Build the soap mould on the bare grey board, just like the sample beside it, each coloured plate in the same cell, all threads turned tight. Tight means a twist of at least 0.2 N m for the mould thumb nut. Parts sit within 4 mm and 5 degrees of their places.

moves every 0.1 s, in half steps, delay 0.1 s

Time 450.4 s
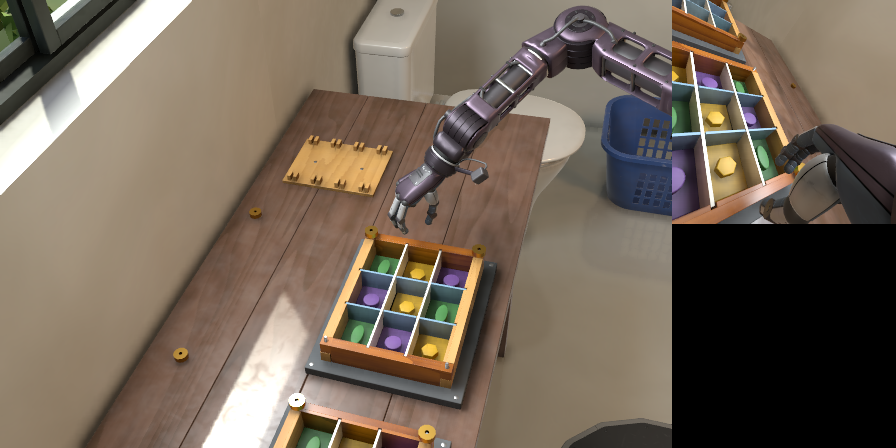C542 R521738514500600500407500464036t513515605i520564605m505564605r492534556l482533550e595674557

R540502487500436500500
R540502487500436500500
R538502487500438500500
R539502485502438500500e507520506
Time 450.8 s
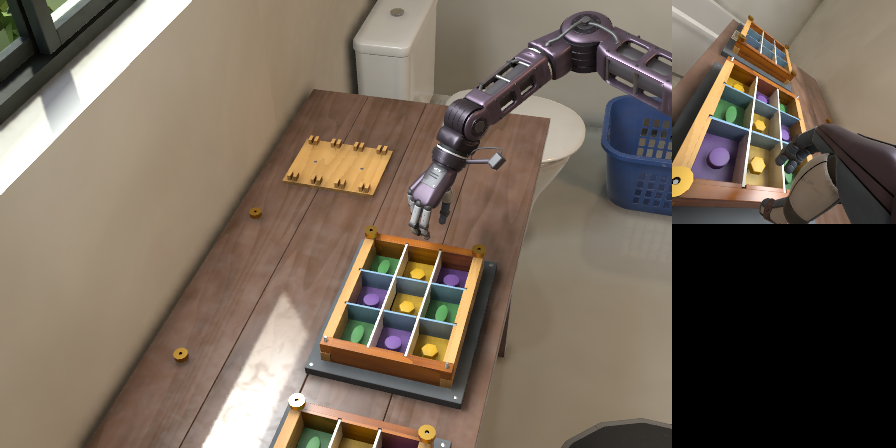C542 R529738512500600499430499428036t513515605i520564605m505564605r492534556l482533550e600678561

R539502485502436500500e498516500
R539500485500436500500e495514497
R539500485500438500500
R539502485500438500500
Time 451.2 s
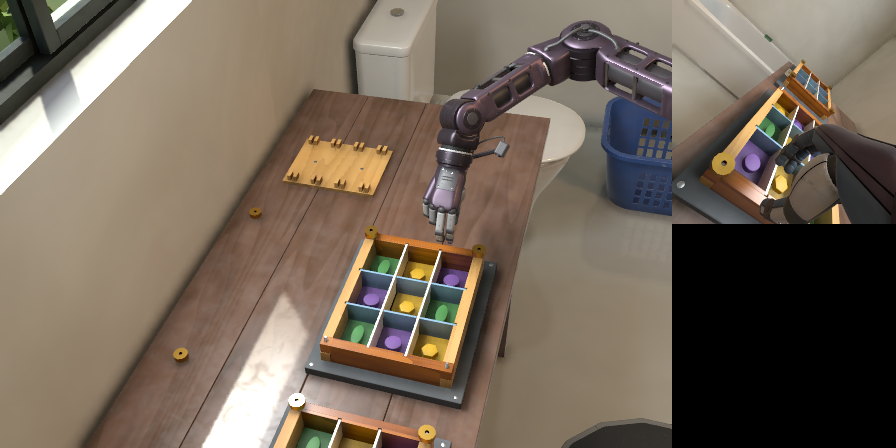C542 R536738509500600499466499406036t513515605i520564605m505564605r492534556l482533550e600683561

R539502485502436500500
R538504487500438500500
R538508487500438500500e481504485
R534526488500444498500e480506483
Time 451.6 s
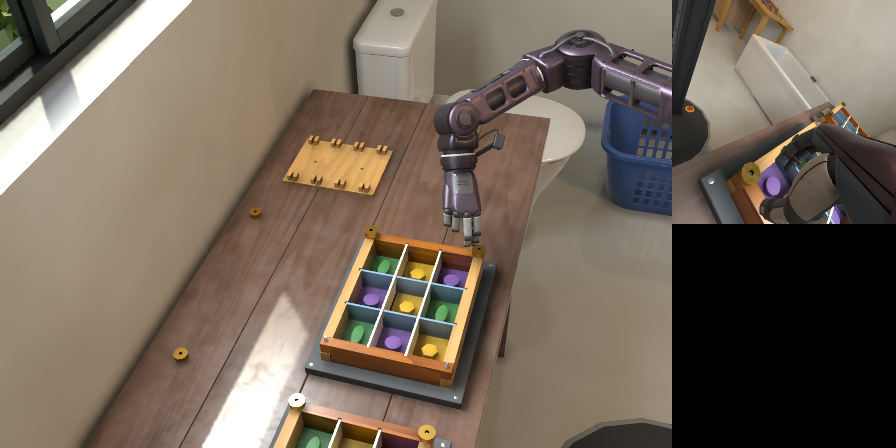C542 R545739507500600499514499401036t513515605i520564605m505564605r492534556l482533550e597687559

R528540488502454500500e478502482
R518546492502472500500e486504488
R509538496e493500494
R502522499
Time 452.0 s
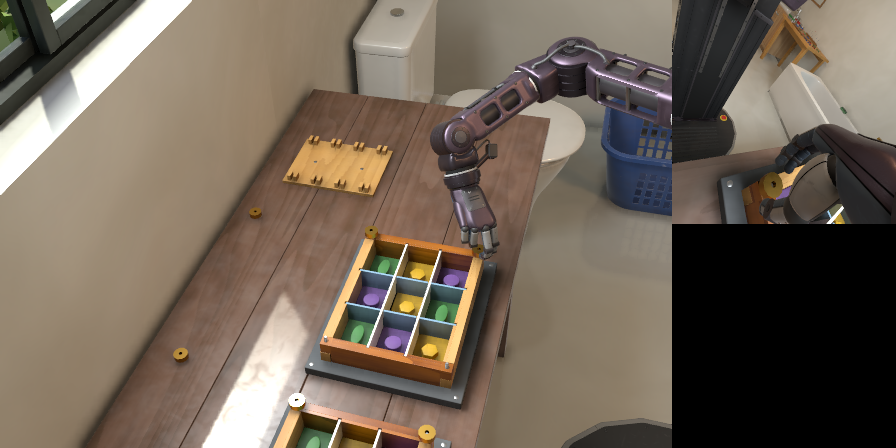C542 R549746505500600500536500407036t513515605i520564605m505564605r492534556l482533550e594688557

hold
R500502498
R501502496500500500500
hold
R500502498t500505500i500495500m500495500
hold
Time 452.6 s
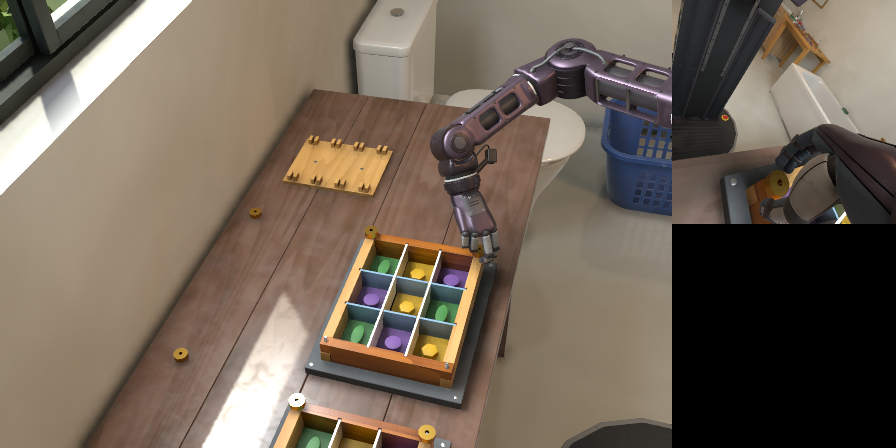C542 R549748505500600500536500407034t513516605i520563605m505563605r492534556l482533550e594689556

R500504500t500505500i500495500m500495500
Rt500505500i500495500m500495500
R500502498500514500500i500495500m500495500
R501500496500536500500t500505500i500495500m500495500
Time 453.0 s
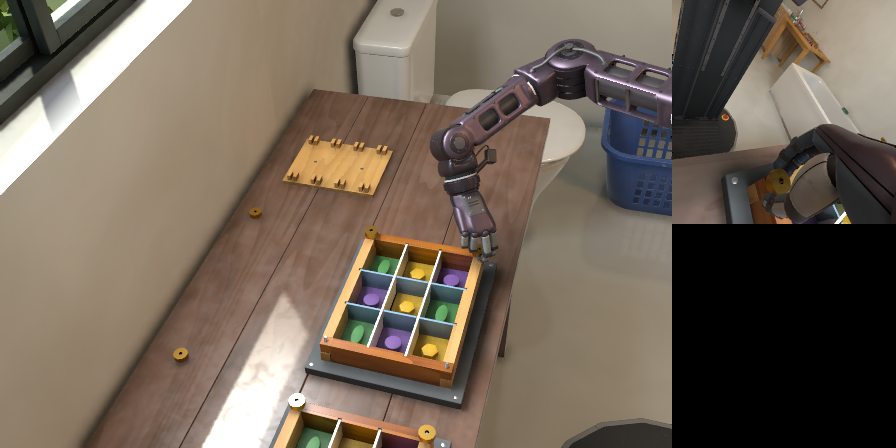C542 R549748505500600500533500406022t513522605i520556605m505557606r492534556l482533550e594689556

R500500498500556500500t500502500i500499500m500501500
R502502499500568500500t501510497i499495498m500496498r500500499l500500499e545482536
R502502499500572500500t503520493i498491497m500491496r500500498l501500498
R501500496500570500500t504526489i498487495m499487494r500500497
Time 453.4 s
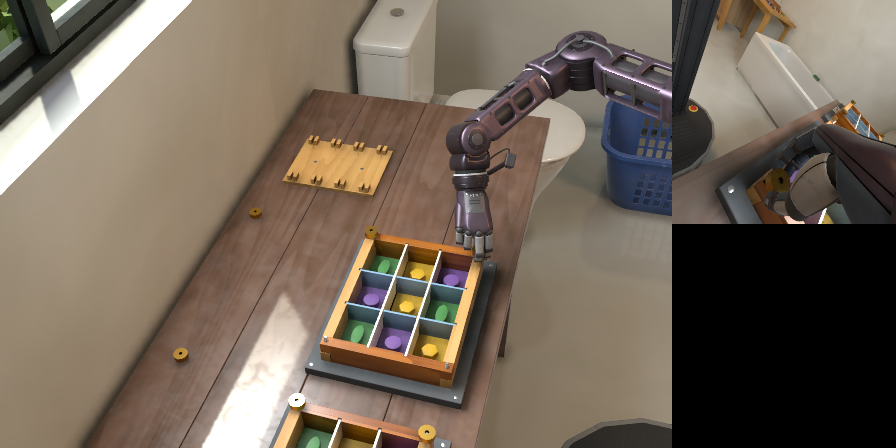C542 R549748506500600500491500400018t511524604i520555605m505556605r492534555l482533549e601687562

R501500496500566500500t506525490l501500498
R499500496500558500500t506525490i498487496m499487495r500500498l501500498
R499498496500554500500t507525490r500500498e515454508
R500500498500550500500t508525490r500500498l500500498
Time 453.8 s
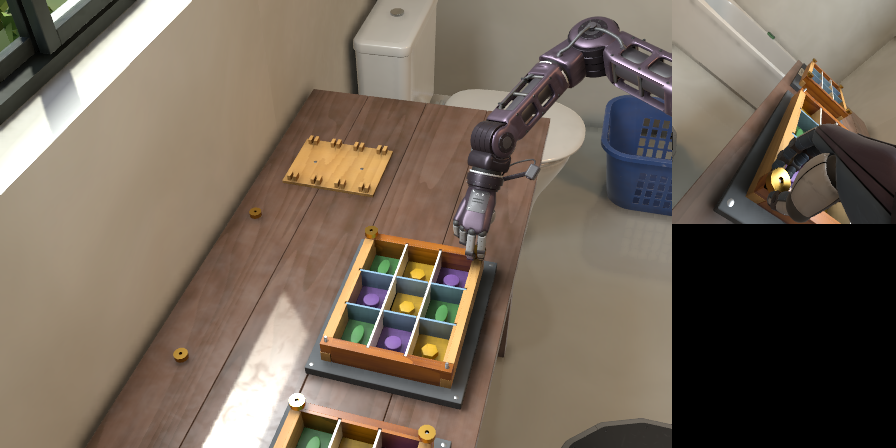C542 R549748505500600500456500410017t510525604i521554605m505554605r492533552l483533547e605684565

R501500496500548500500
R500500498500546500500t509525490r500500498l500500498
R499500498500546500500
R498500500500544500500
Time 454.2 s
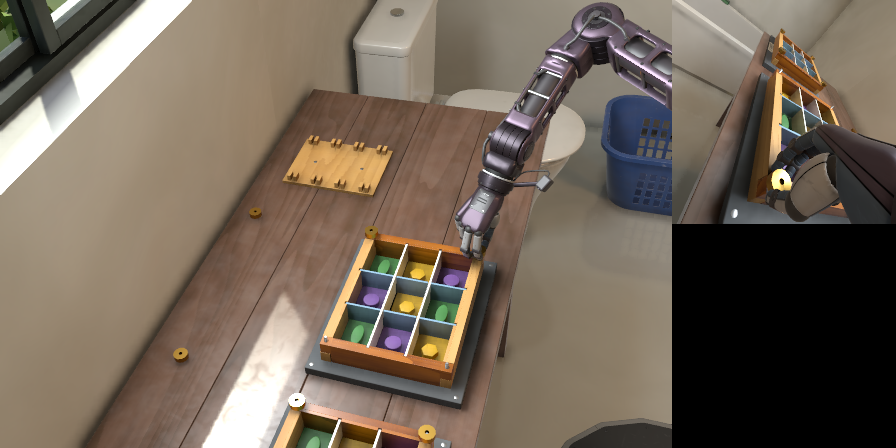C542 R549748505500600500430500429016t512525604i521552605m505555605r492533550l482533545e606677565

R498500500500536500500m500486494r500501498l500501499
hold
R498500501500508500500
hold
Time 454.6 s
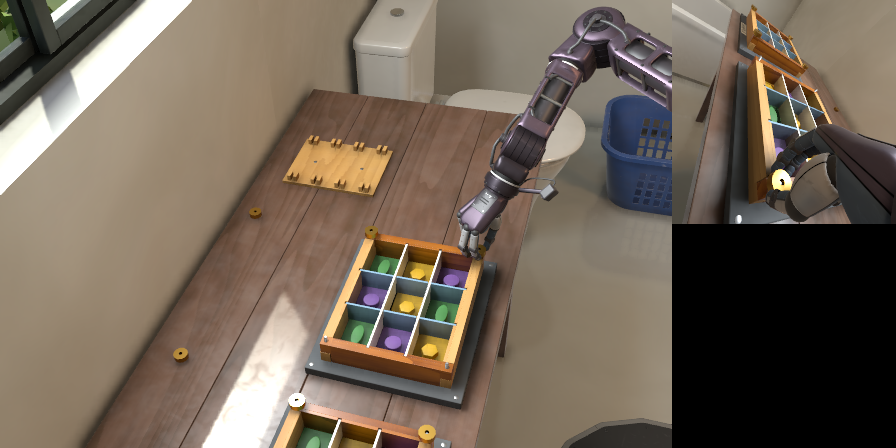C542 R549748505500600500418500443016t512525604i521552605m506555605r492534548l482534544e607679566

Rr499501499l500501499
Rt506519493i498492497m499489495r500501499
R498500501500506500500t502507498i499497499m499496498r500501500l501500500
Rt500499500i500501500m500501500r500499501l500499501
R498502500502488500500t500497500i500503500m500503500
R498502500502470499500t500496500i500505500m500505500
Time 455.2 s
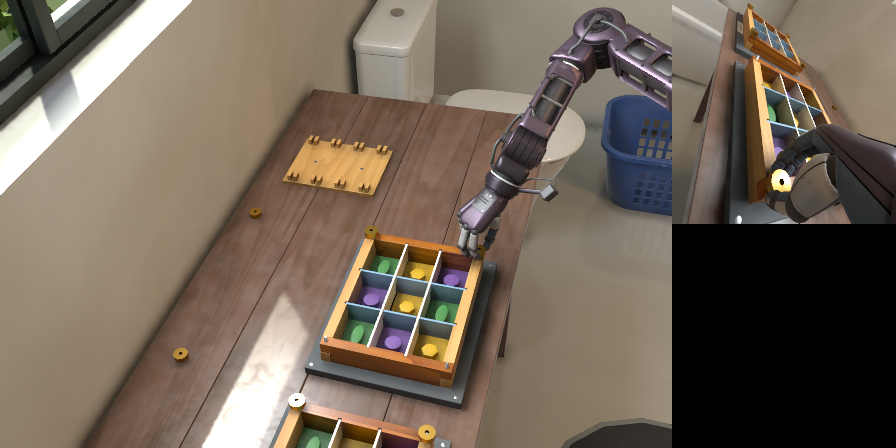C542 R549748505500600499416499445019t511523604i521553605m506557606r492535548l482534544e608680566

R498502500500462500500t501494500i500508500m500506500r500500502l500500502
R500502498500462500500i499508500m499503500r500501504l500500503e497486497
R502502499500464500500t501497500i499504500r500500504
R500502498500466500500t501500500
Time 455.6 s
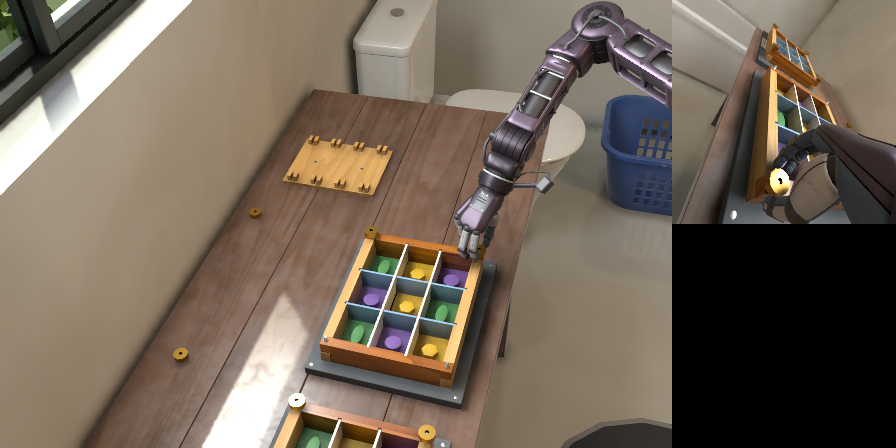C542 R548748505500600500431500428031t512518604i521561605m506562606r492534550l482534546e606676565

R500502498500464500500i500499500r500500502l500500501
R500502498500462500500r500500502l500500501
R500500498500458500500l500500501
R500502498500454500500r500500502l501499502
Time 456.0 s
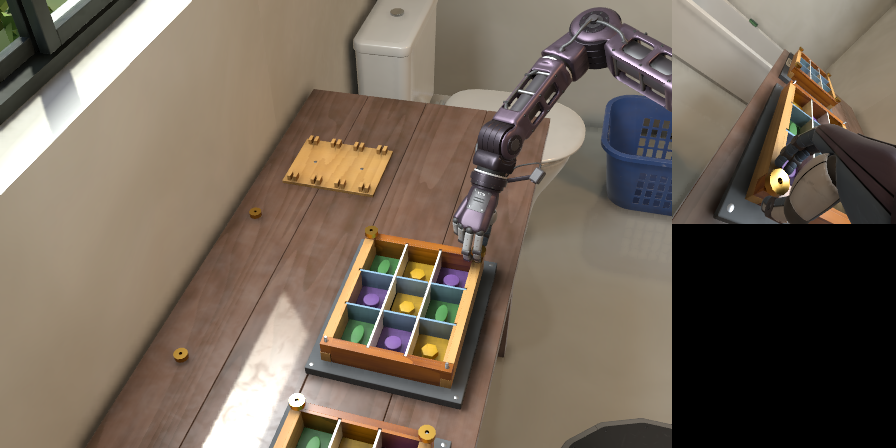C542 R548748505500600500450500413031t513518604i520561605m505562606r492534553l481534548e605680565

R501502496500450502500l501499502
R503502497500452502500
R503500497502466500500
R500502498
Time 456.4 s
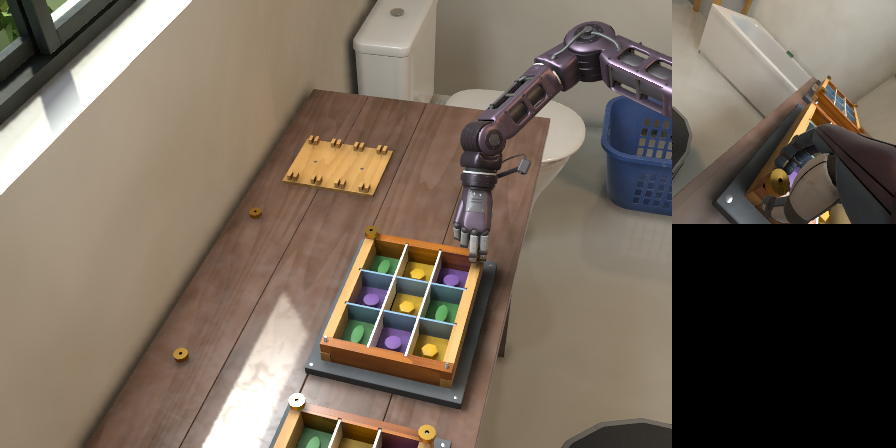C542 R549748505500600499480499402031t513518604i520561605m505562606r492534555l482533550e603686563

hold
hold
hold
R502500499t500504500i500496500m500494499
R502500500
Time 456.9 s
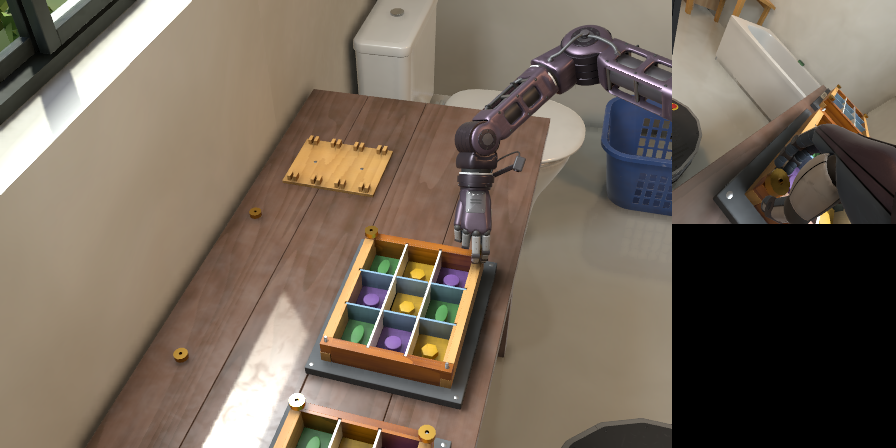C542 R549748505500600500487500401031t513518604i520561605m505562606r492534555l482533550e602686563

Rt500504500i500496500m500495500
R502502499500502500500t500503500i500496500m500496500
R502502499500516500500t500503500i500496500m500501500e507482506
R500502498500530500500t500503500i500496500m500501500
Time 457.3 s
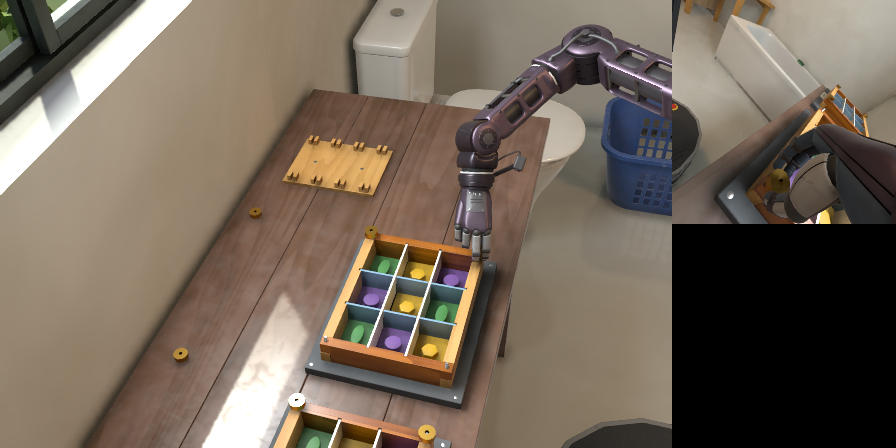C542 R549748505500600500486500401021t513522604i520556605m505557605r492534555l482533550e602686563

R500502498500540500500t500499500
R500502498500544500500t501508498i499496499m500494498r500500499
R500502498500544500500t502516495i498493498m500490497r500500497l500500498
R498500500500544500500l501500498
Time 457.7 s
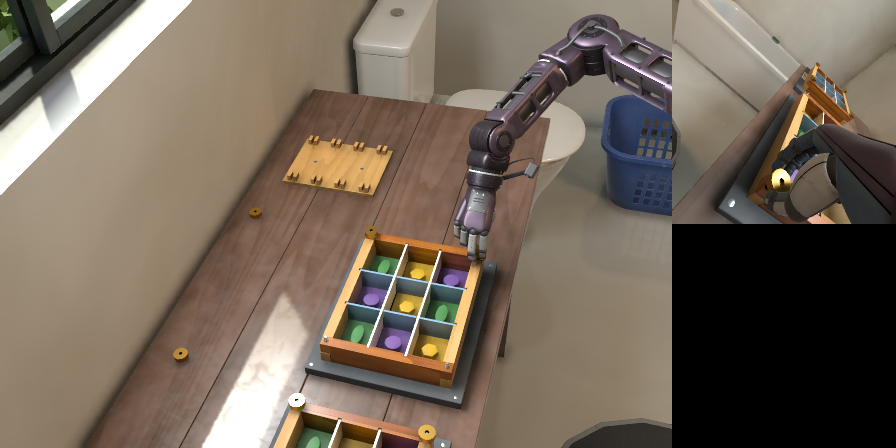C542 R549748505500600500460500409019t512524604i521554605m505557605r492534555l482533550e605682564

R498500500500544500500t503517495i498492497m500491497e504458499
R498500500500544500500t505519494i498490497m499489496r500500498l501500498e508468502
R499502498500544500500t505521492i498488496m499489496r500500498e509492504
R499502498500544500500t506524491m499488495r500500498l500500498
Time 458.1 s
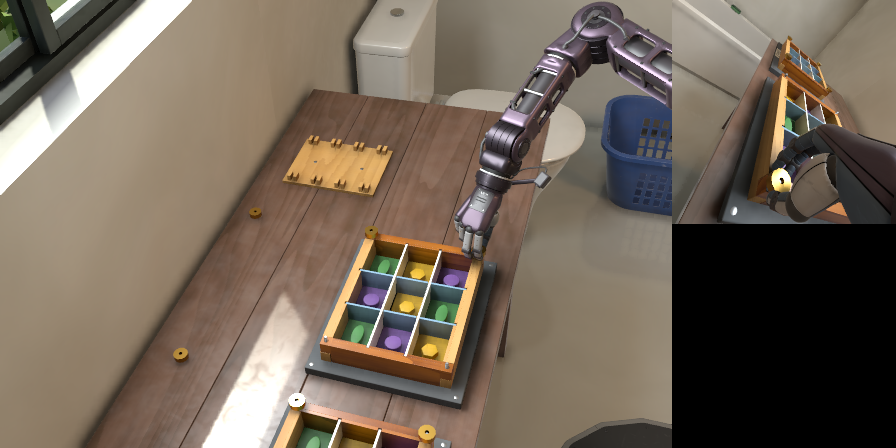C542 R549748505500600500435500424018t511524604i521554605m505556605r492534552l483533547e606676565

R498502500502544500500r500500498l500500498
R498502501502544500500m499487495r500500498
R495502503500542500500t506523491r500500498l500500498
R495502503500538500500
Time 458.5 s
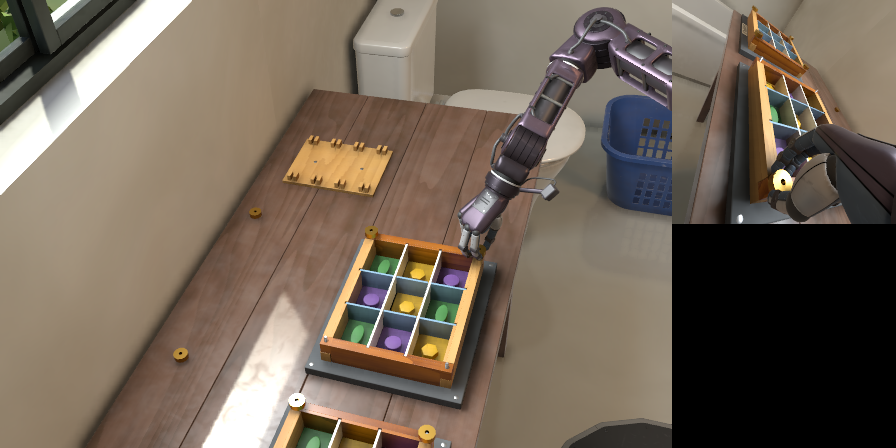C542 R549748505500600500416500446016t510526604i521551605m505557605r492534550l482533545e608680566

R495502503502526500500t508523491m499486494r500501498l500501499
hold
Rt510523491
hold
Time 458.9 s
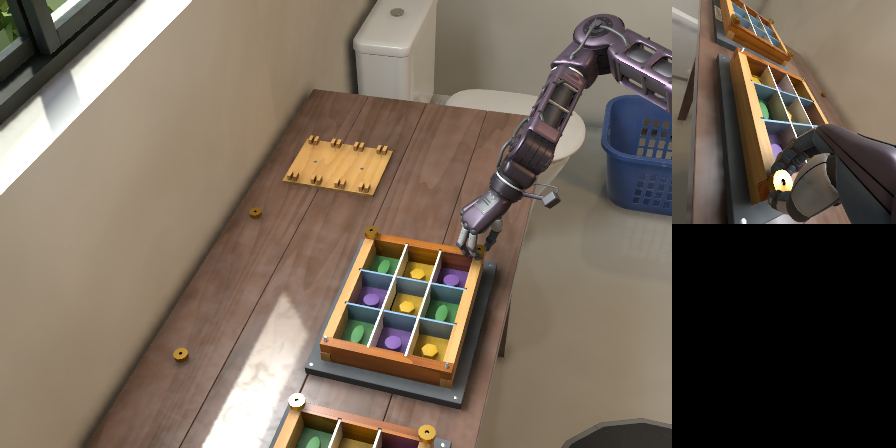C542 R549748505500600500409500458015t509526604i521551604m505557605r492534548l482534544e608683566

Rt510523490r499501499l500501499
R497502505500504500500t505512496i499496498m500493497r500501500
R497502505500508500500t499500500i500499500m500499500r500499500l500499500
R497502505502498499500t498498500i500502500m500502500r500499500l500499501
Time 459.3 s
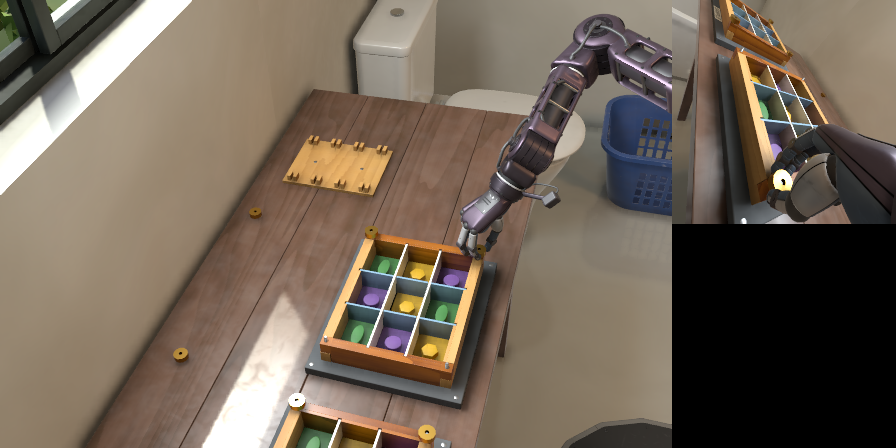C542 R549748505499600499409499459017t511525604i521552605m506557605r492535547l482534543e608683566

R497502503502476499500t499496500i500504500m499504500
R498502501502460499500t500493500i500507500m500506500r500500502l500500501
R500502500500456500500t502493500i499507500m500504500r500499503l501500503e495462495
R500502498500460500500t502496501i498507501m500500499r500500506
